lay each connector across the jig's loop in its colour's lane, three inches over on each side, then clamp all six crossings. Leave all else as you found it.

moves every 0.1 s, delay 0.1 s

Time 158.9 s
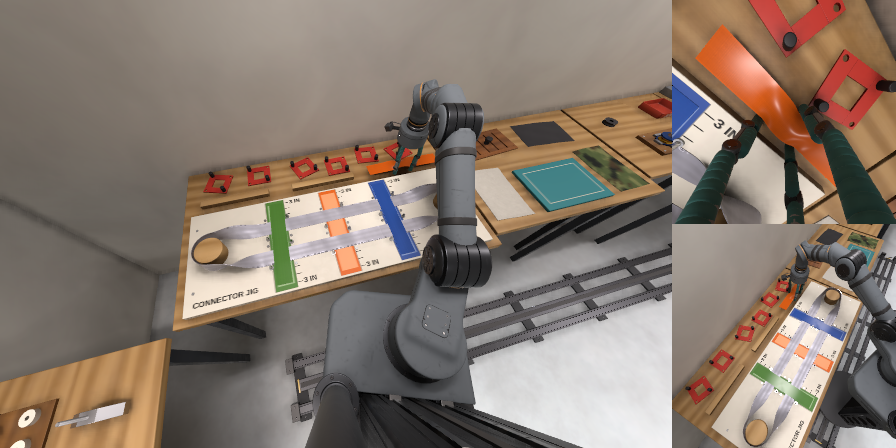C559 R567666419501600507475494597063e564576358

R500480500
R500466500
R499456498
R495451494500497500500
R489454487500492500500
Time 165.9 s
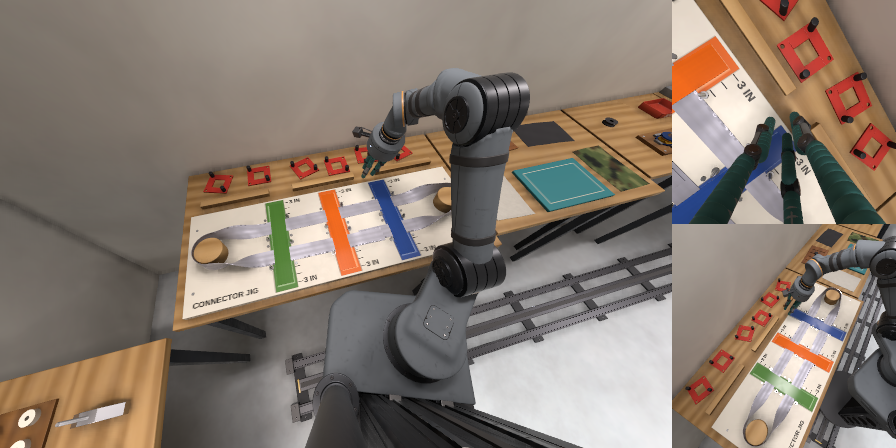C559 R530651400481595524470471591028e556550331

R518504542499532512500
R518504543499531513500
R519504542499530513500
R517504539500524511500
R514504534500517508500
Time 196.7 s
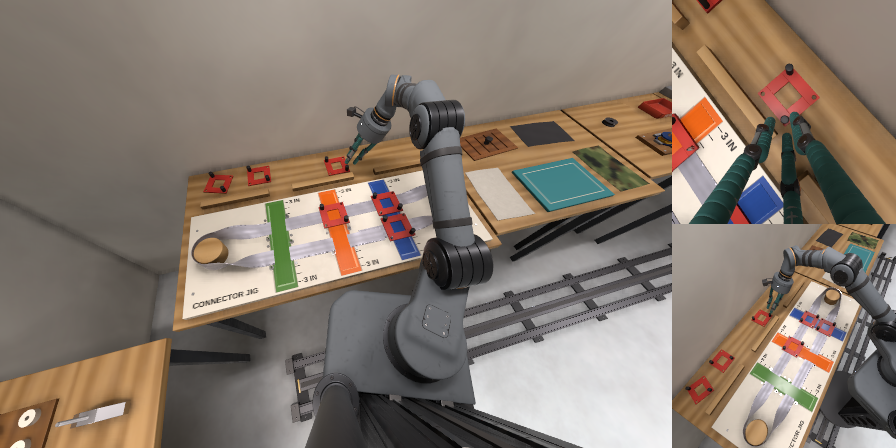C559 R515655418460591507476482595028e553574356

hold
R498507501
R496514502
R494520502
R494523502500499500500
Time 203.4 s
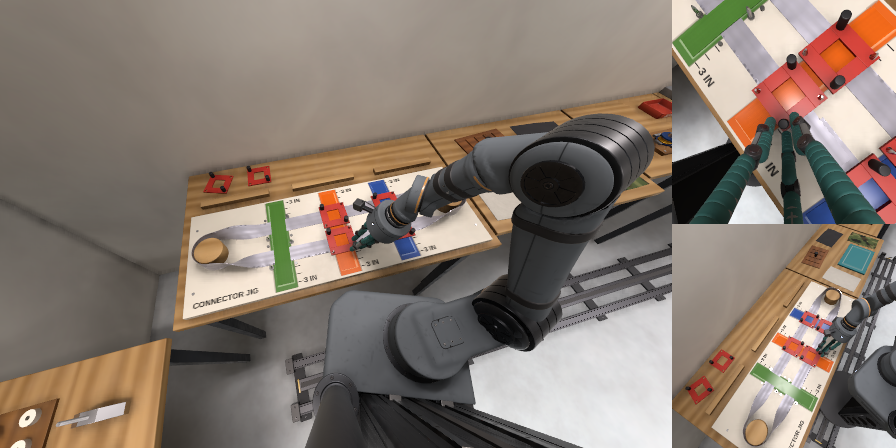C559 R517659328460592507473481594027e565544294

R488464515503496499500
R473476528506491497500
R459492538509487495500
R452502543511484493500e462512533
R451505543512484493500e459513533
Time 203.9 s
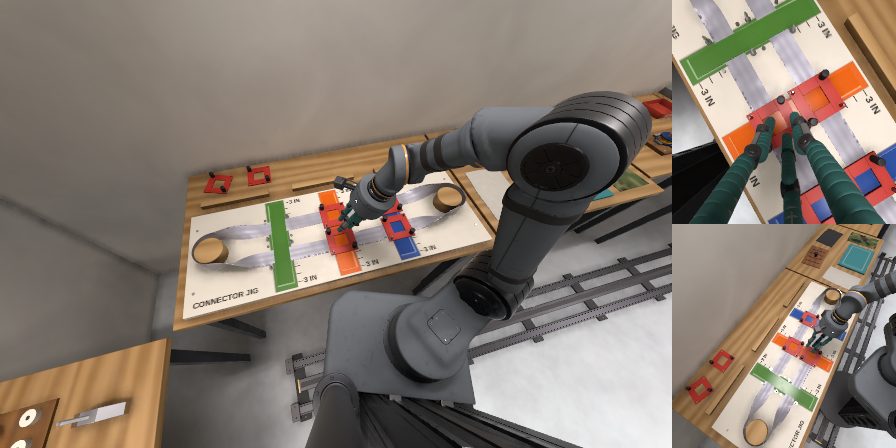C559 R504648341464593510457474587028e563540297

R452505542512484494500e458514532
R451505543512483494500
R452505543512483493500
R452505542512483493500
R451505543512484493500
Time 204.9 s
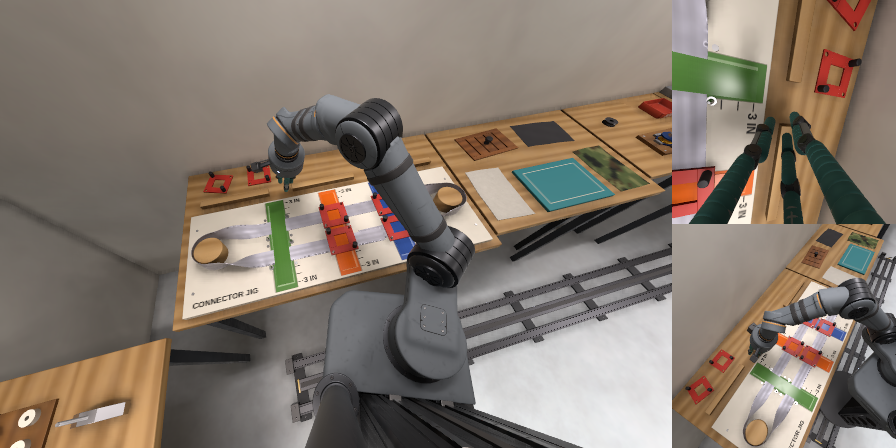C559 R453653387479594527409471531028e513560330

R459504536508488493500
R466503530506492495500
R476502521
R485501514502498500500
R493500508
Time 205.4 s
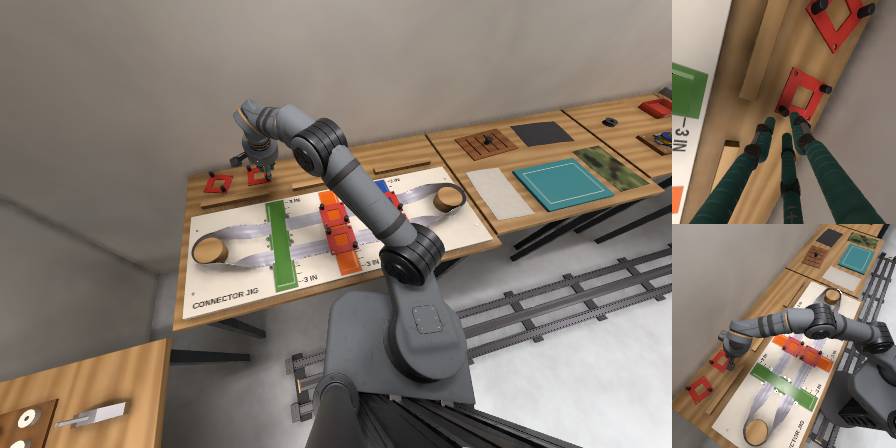C559 R435655402483593532403478513028e492575339

R497500504
hold
hold
hold
R498507501
R495514501
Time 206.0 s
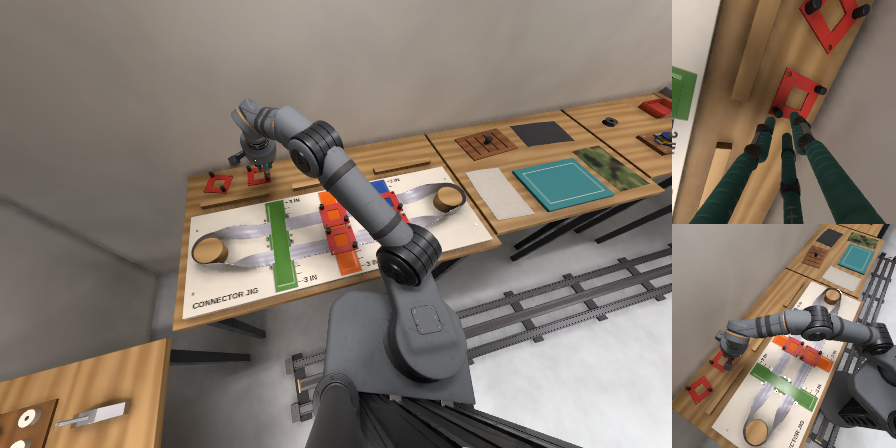C559 R433655404482593533403477512028e490577340

R494520503
R495521504500499500500
R497518503
R498513502
R499507501
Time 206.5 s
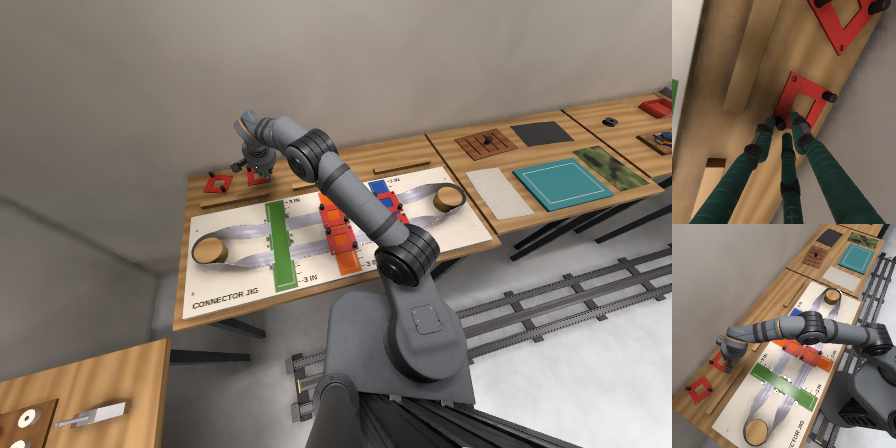C559 R431664405482593532403478512028e487583342

hold
hold
R500501500500500500472
hold
hold
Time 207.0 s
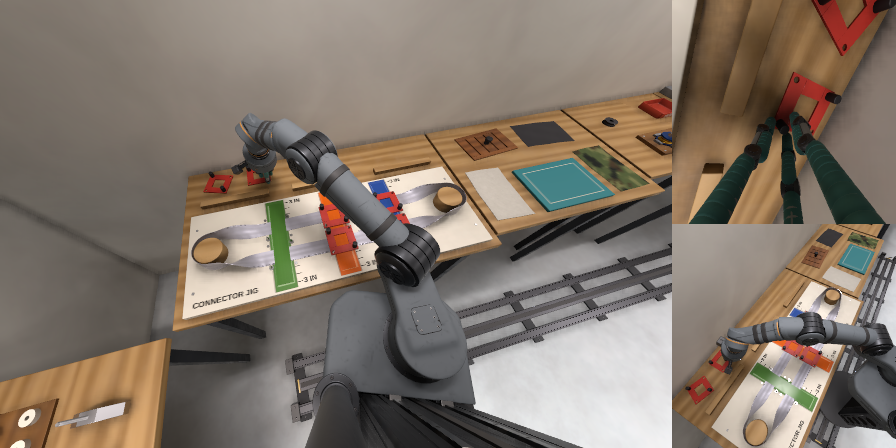C559 R431666405482593533403477512027e487584342

R500500501
hold
hold
hold
hold
R500491500
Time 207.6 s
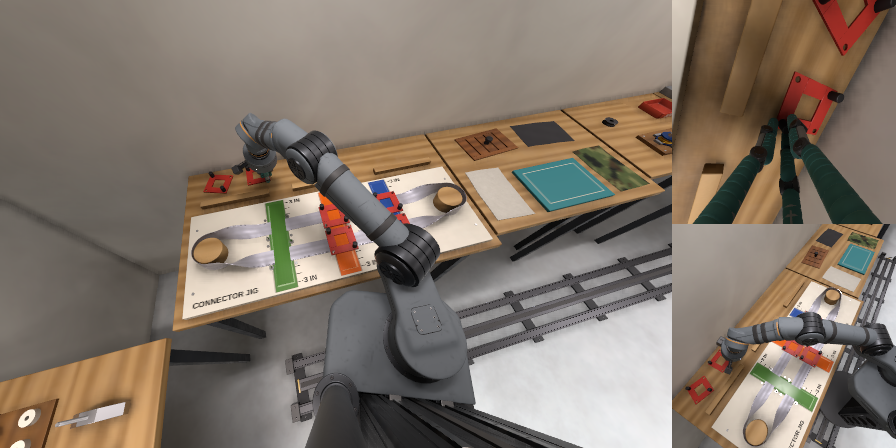C559 R431666405482593532403477512017e487584342

R500480499
R503468493
R506463485
R512471471
R517483459
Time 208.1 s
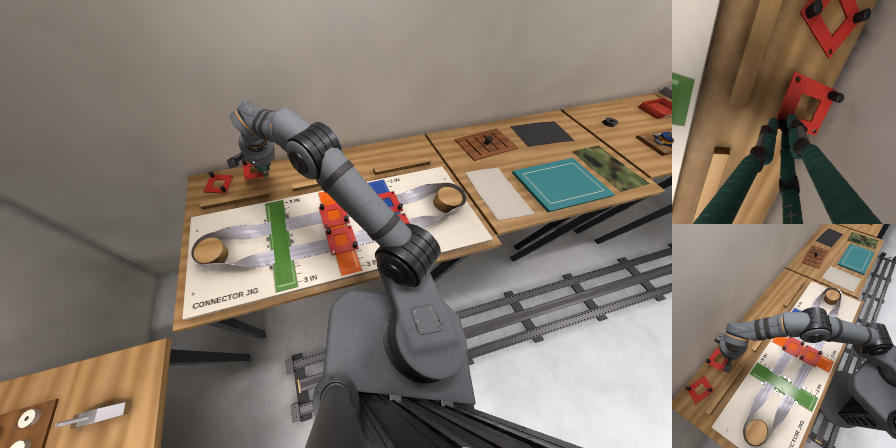C559 R432654402482593533403477512017e489576339

R520493453
R520498451e527477473
R520501451
R520501451
R520500451
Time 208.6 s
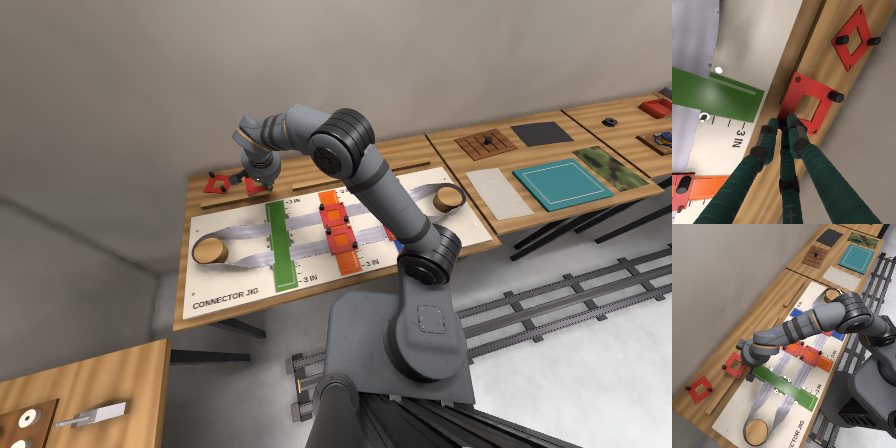C559 R442650378482592534403477511017e503561325

R519500451
R520500452
R520500452
R520500451
R519501451
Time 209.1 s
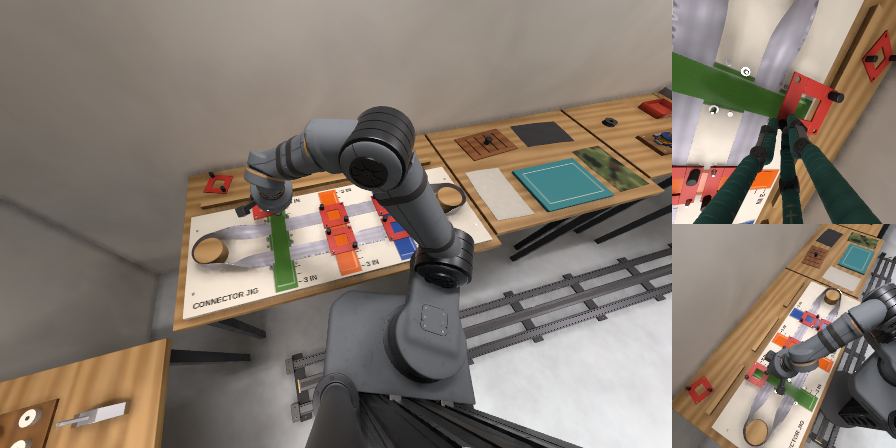C559 R452650354482592533403477511017e515552310

R519501452
R519500453499499500500
R518500455
R516501459
R512505468
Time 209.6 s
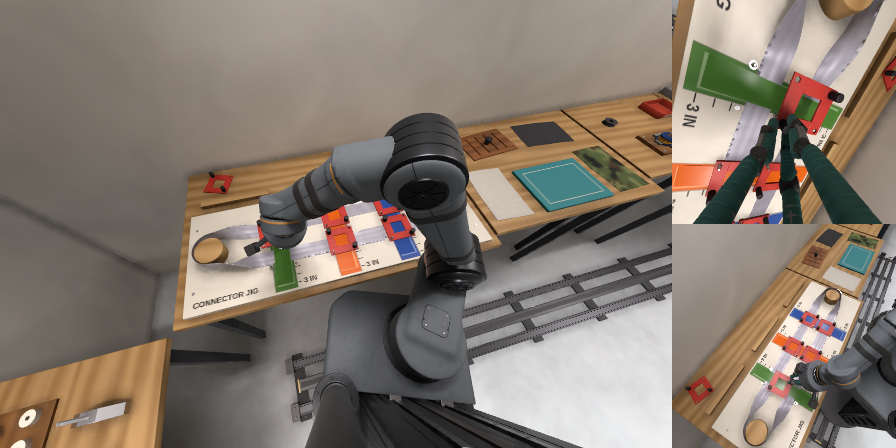C559 R463649326481592533403476510017e525546297

R509509477
R505510488
R502509495
R500506499
R500503500
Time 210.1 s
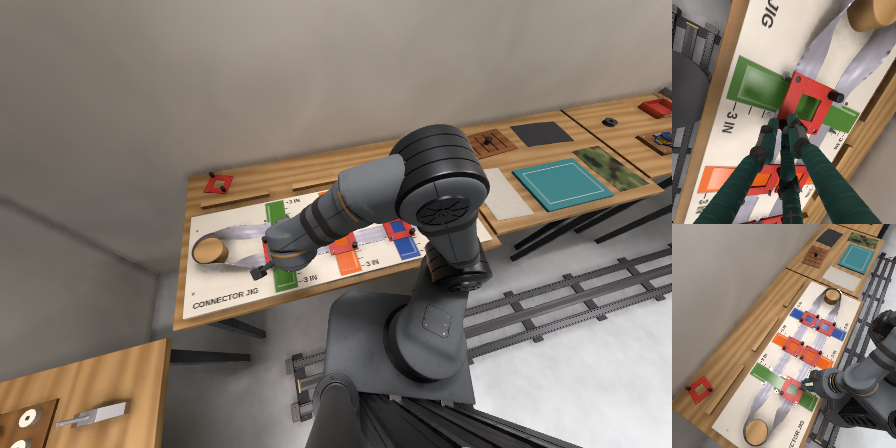C559 R468653316482593533403477511017e526546292

hold
hold
hold
R499503497499503499500
R499506495498505498500
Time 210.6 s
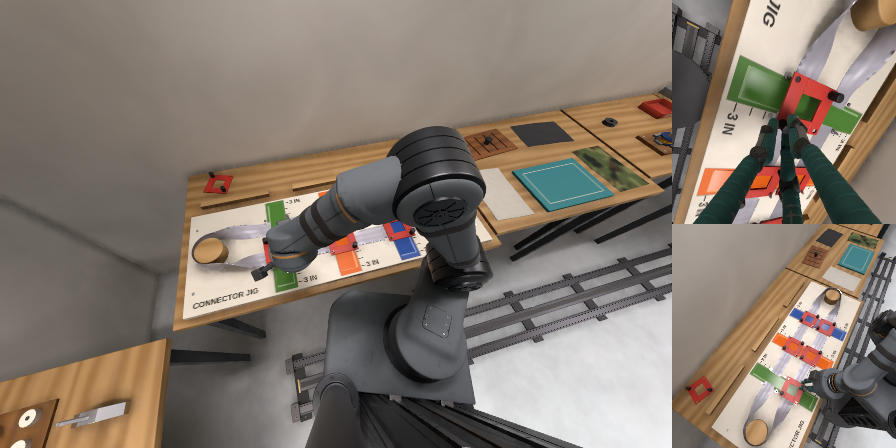C559 R468654316482593532403477511017e526547292

R499508496498504499500
R500508499
R501509500
R500510500
R499508500
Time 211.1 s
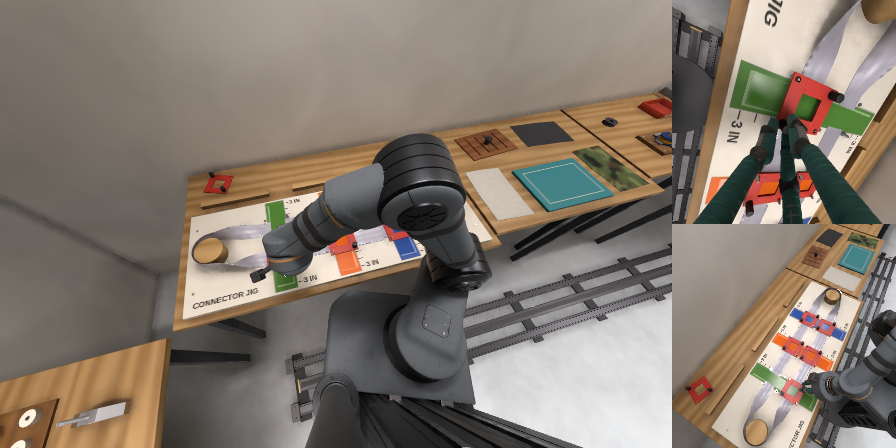C559 R467659314485594531404479516017e522549292

R500506500
hold
hold
hold
R500502500500500500510
hold
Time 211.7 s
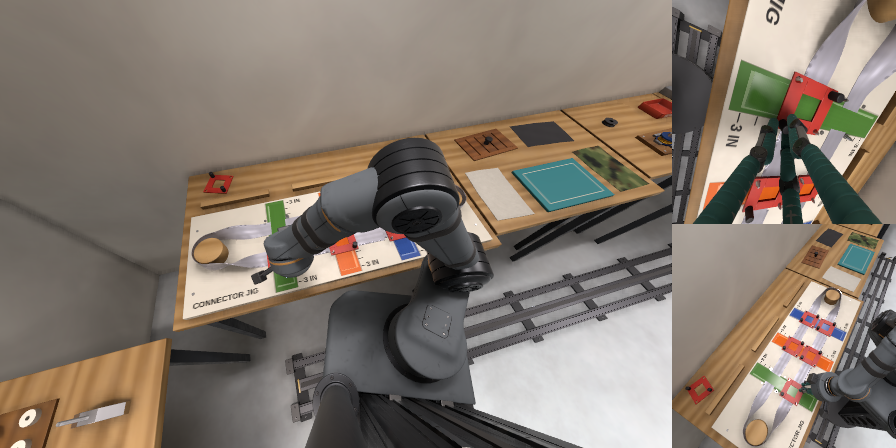C559 R467661314485594531404479516017e521550292

hold
hold
hold
R500500500
hold
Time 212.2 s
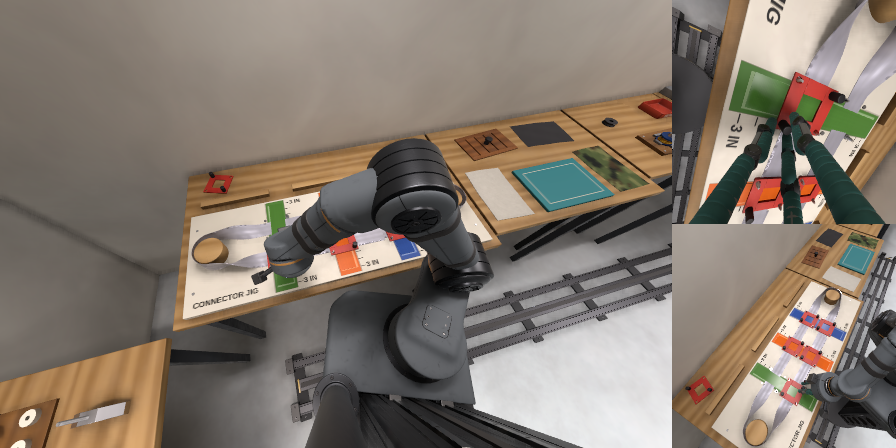C559 R467661314484594531404479516027e521550292

hold
R501491499
R501480499
R498469505499503501500
R492465515498507503500
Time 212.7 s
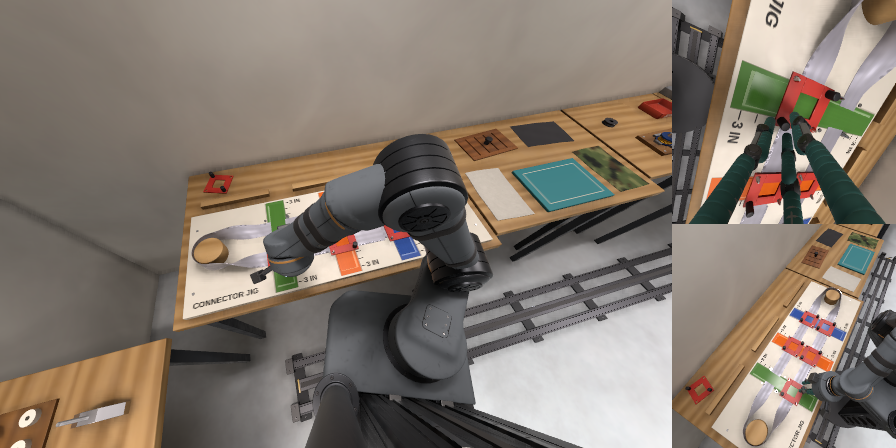C559 R468657314484594531404479516027e523548292

R484477533496514507500
R476492548494521510500
R473502555493525512500
R472505556493525513500
R473506556493525513500
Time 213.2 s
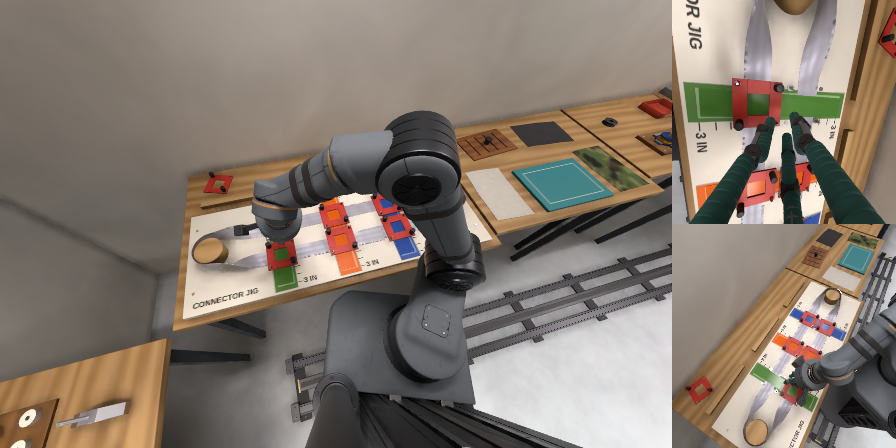C559 R458648333480594528417469546028e523548301

R473506556492526513500
R473507556492526513500
R473506556492525513500
R473506556491525513500
R473506556490525513500
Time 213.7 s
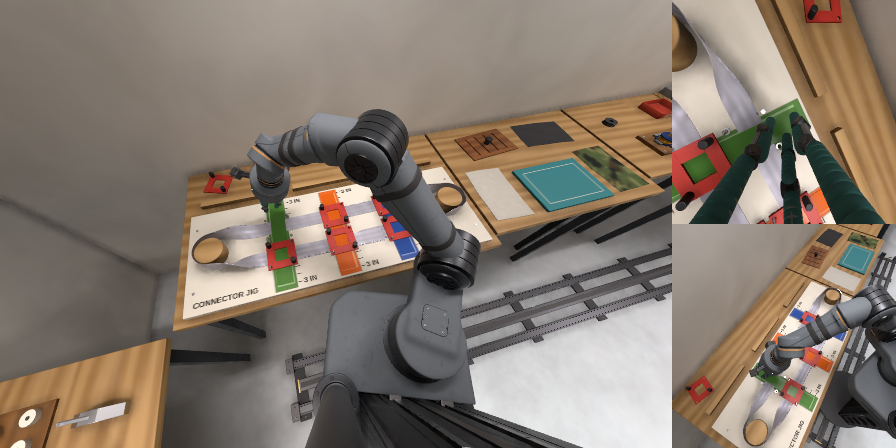C559 R444651363472593524456465583028e512559319

R473506554490525512500
R474506552491524511500
R477505545493518509500
R481505538495512507500
R486503527498507504500
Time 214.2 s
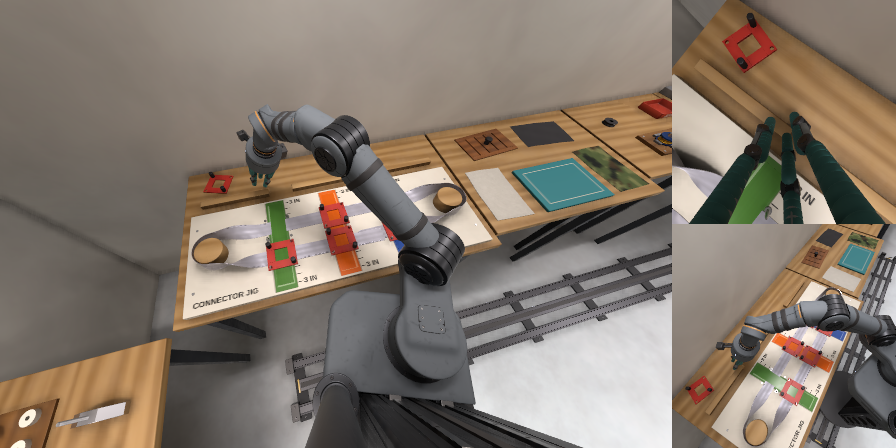C559 R430654390464591521501478598028e501573338

R491502517500503502500
R495501508
hold
hold
R500500500
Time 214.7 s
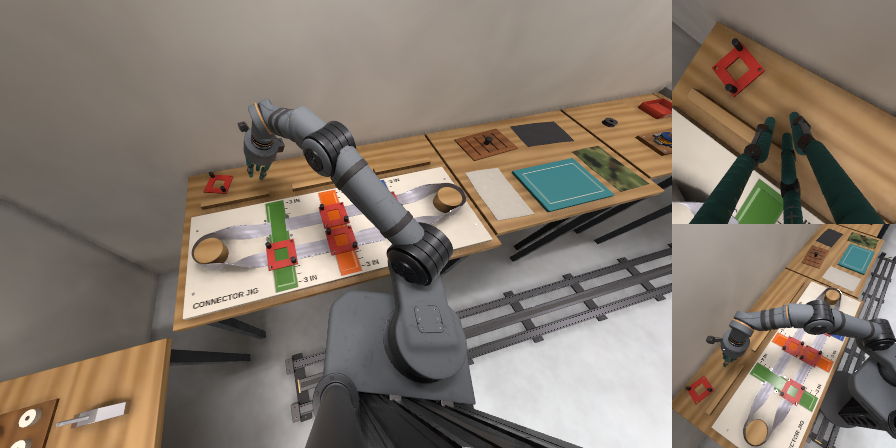C559 R426655399462590521507480598027e496579343

B500501500
B497508500
B492522500
B487537500
B483547500
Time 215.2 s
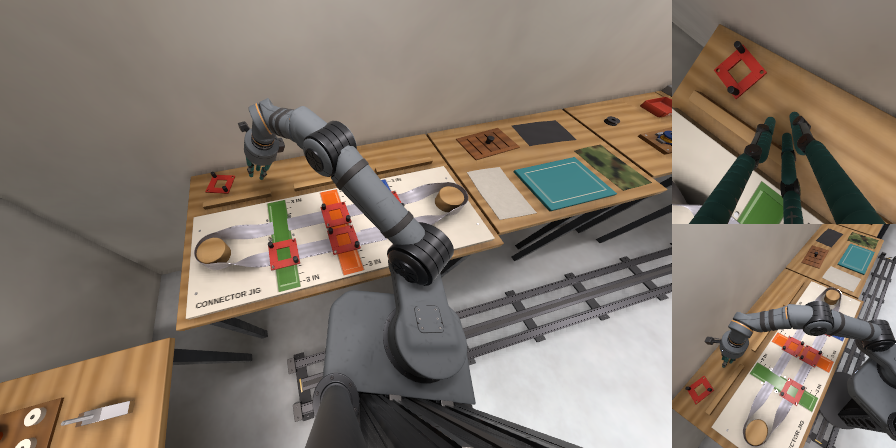C559 R425655399461590521508480598027e495579343

B481550499
B482548499
B486540499
B491527500
B496511500
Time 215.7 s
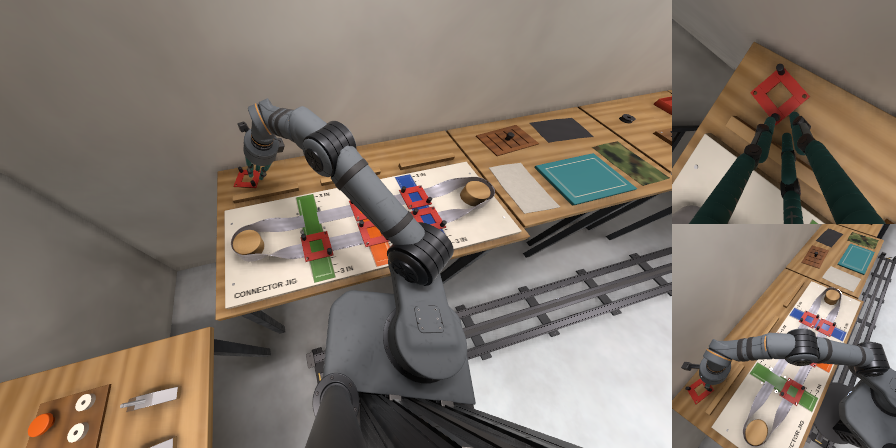C559 R426655399462590521507480598028e497579343

hold
hold
hold
hold
hold
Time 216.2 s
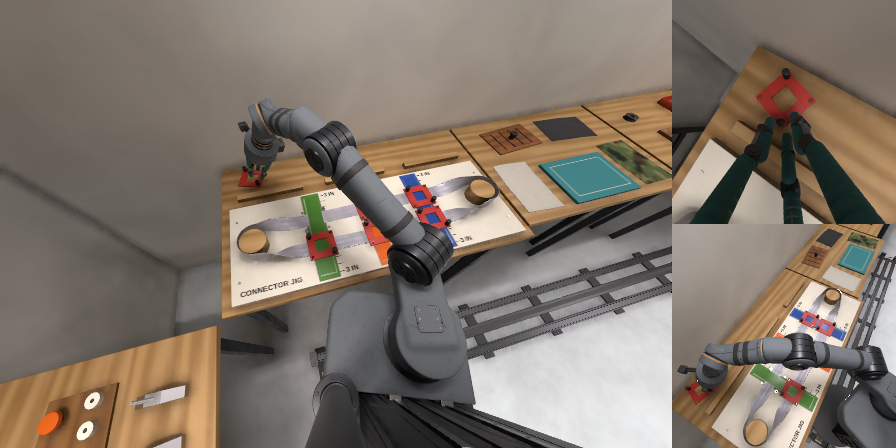C559 R426655399461590521508480598027e496579343

hold
hold
hold
R498507499
R497514499
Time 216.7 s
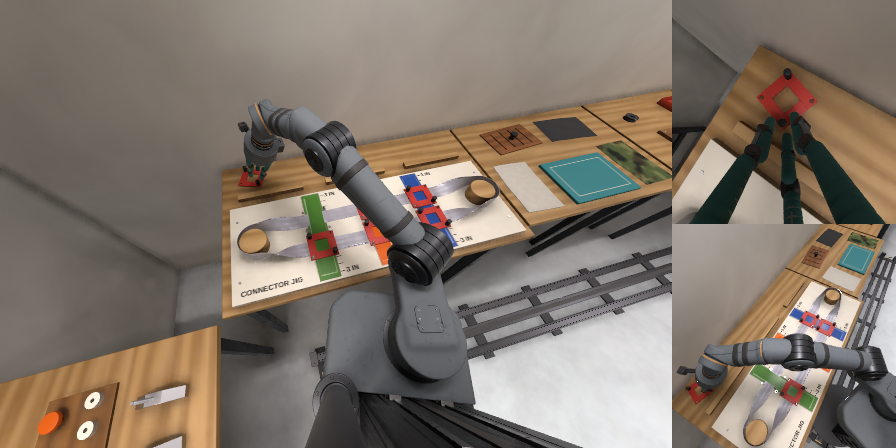C559 R426655399461590521508480598028e496579343

R496521500
R495523501
R496520501
R497514502
R499506501
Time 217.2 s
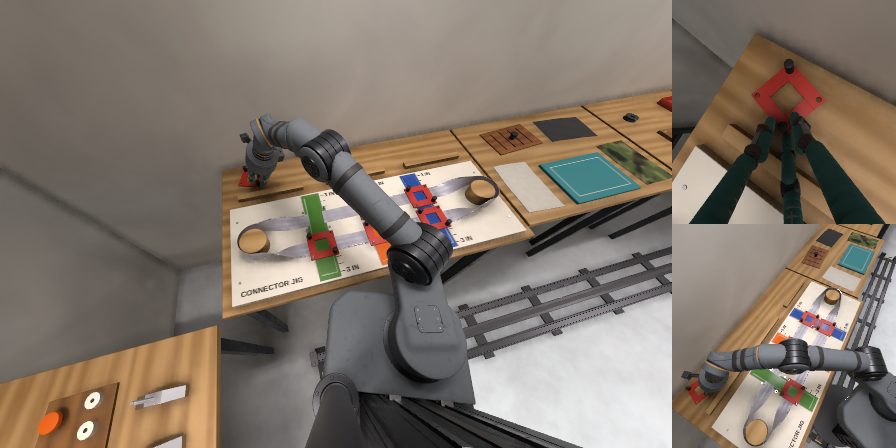C559 R424666399462590521507480598027e494585344

hold
hold
R499502500500500500472
hold
hold
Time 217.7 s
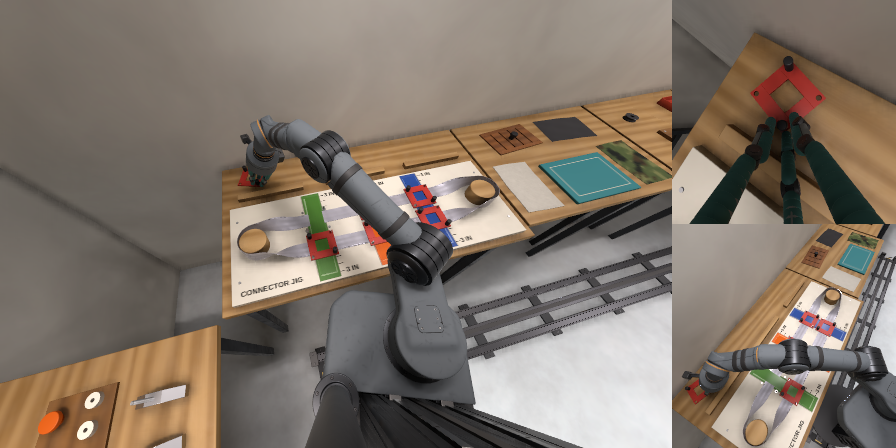C559 R424666399461590521508480598024e494585344

hold
hold
hold
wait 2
R500492500
R501481500
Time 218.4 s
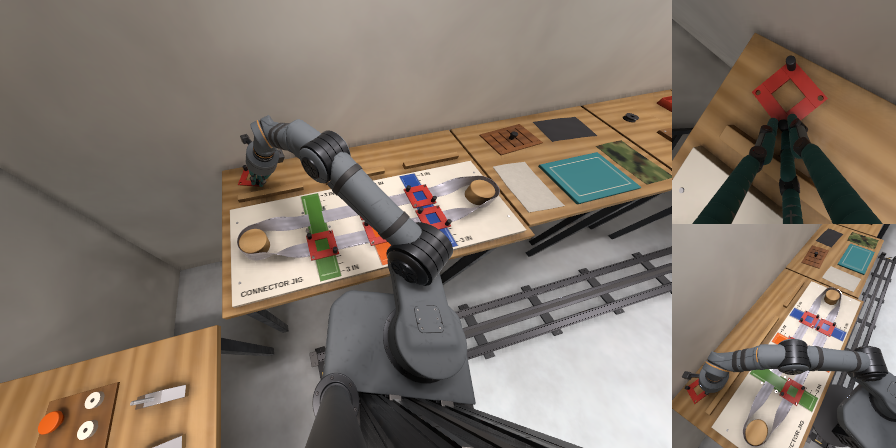C559 R423666399461590521508480598018e494585344

R504466497500499500500
R511459491500498500500
R524466483500496500500
R536479475500494500500
R543489470500494500500
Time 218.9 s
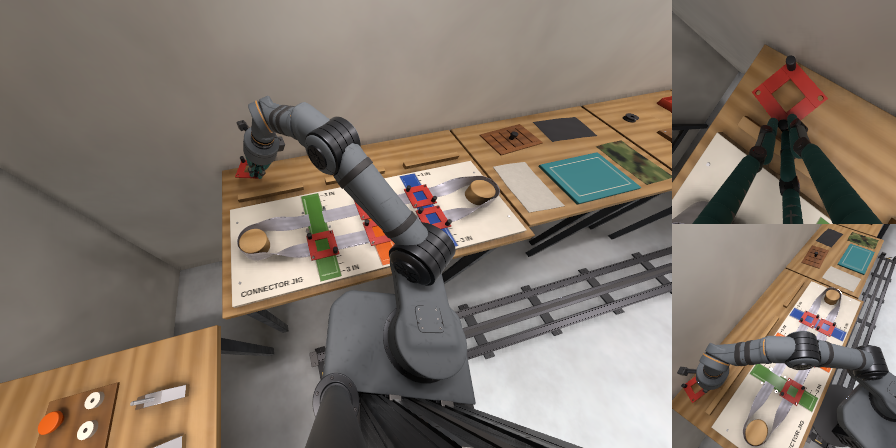C559 R429651395461590520505480598018e500574340

R544496468499494500500
R544500468499494499500
R544501468499494499500
R544500468499493499500
R544500468499493500500e538485479
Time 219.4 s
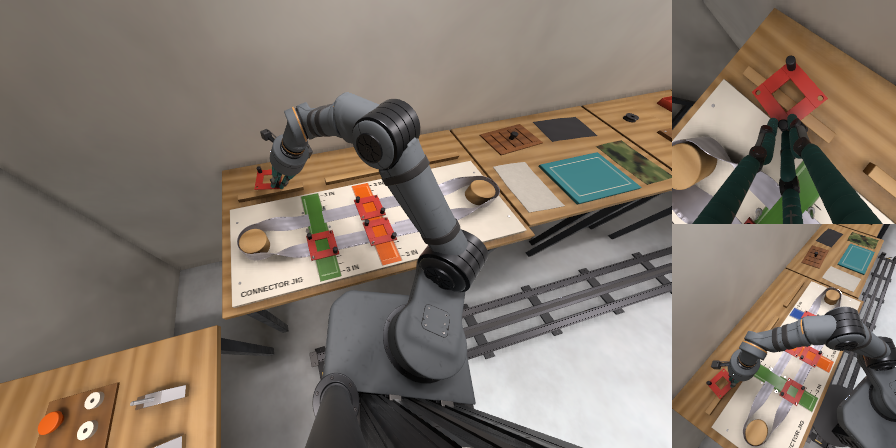C559 R452648379459590517494479598018e523560329

R544500468499494500500e537487478
R545500468499494499500e536487477
R545500468499493499500
R543500469499493500500
R541500471499495500500
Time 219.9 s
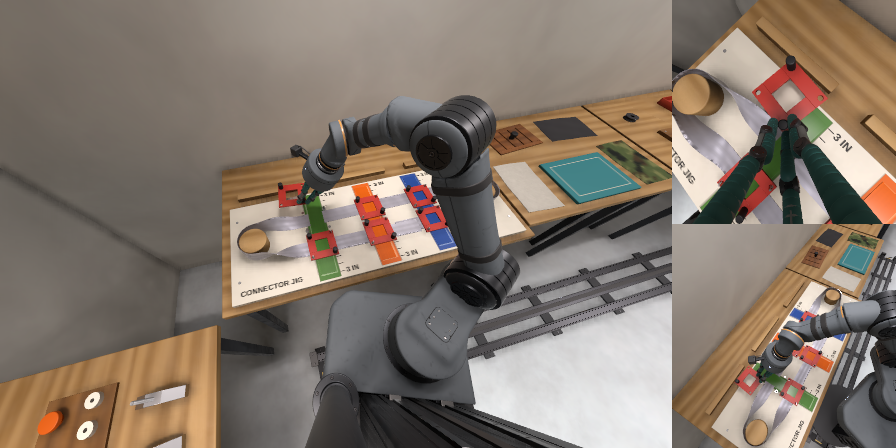C559 R476648362457590512483479596018e543551316

R537502474499496499500
R527508480499497499500
R517514486
R508515494
R503511498
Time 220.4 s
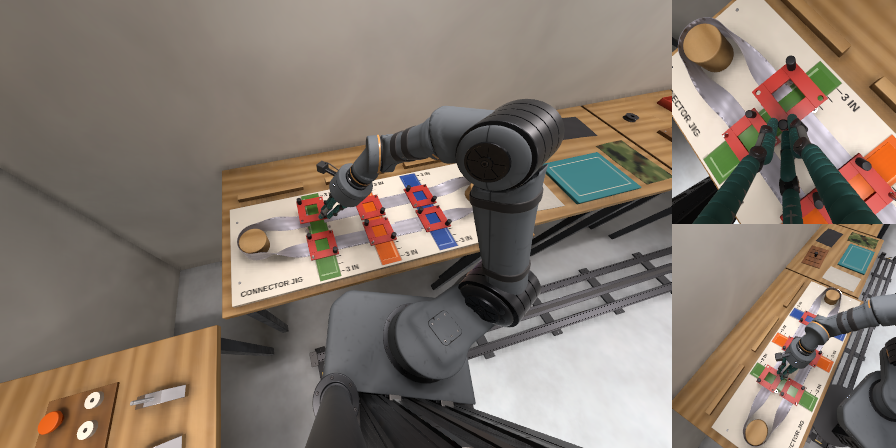C559 R492651349457590509477480595018e554548307

R501506500
R500503500
hold
hold
hold
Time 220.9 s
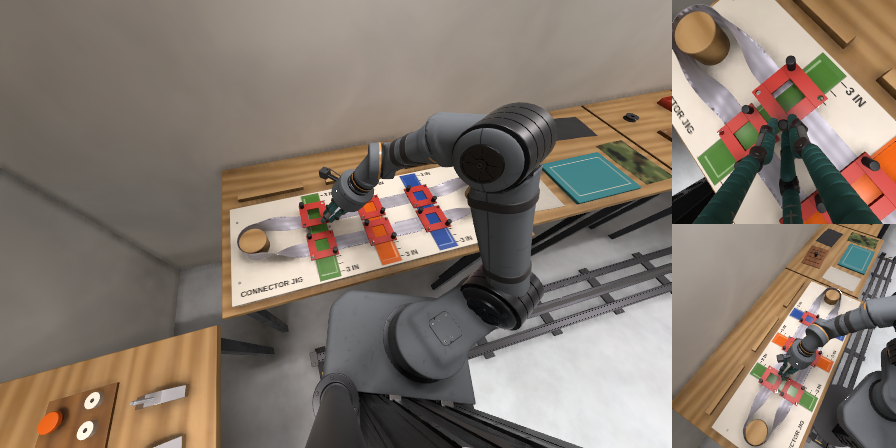C559 R493654349457590508476480595018e553549308

R502502498500499501500
R504506497500498501500
R504508498500498501500
R502509499
R500509500
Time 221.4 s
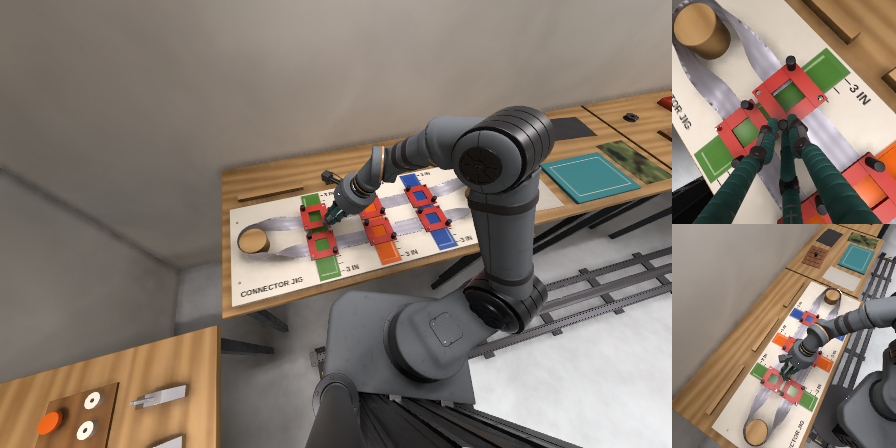C559 R494657348456590507474480595018e554550308

R500509500
R500508500
R500506500
R500503500
hold
